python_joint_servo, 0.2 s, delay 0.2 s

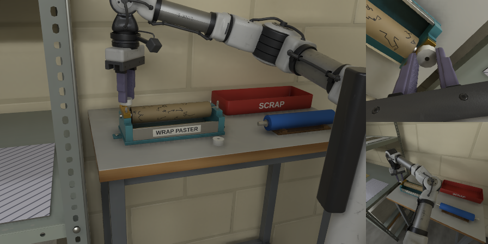R joints -18 101 -79 75 -81 103 -153, 562 496 119, -1 2 -100, -93 36 2, 26. Torso joints 553. Camera -228 385 350, 94 -4 -35, -3 -100 3
arm.servo_j([-0.315, 1.769, -1.372, 1.316, -1.417, 1.790, -2.673])
arm.gripper.move(0.026)
torso.move(0.553)

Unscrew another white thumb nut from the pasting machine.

arm.servo_j([-0.303, 1.864, -1.427, 1.446, -1.289, 1.730, -1.818])
arm.gripper.move(0.000)
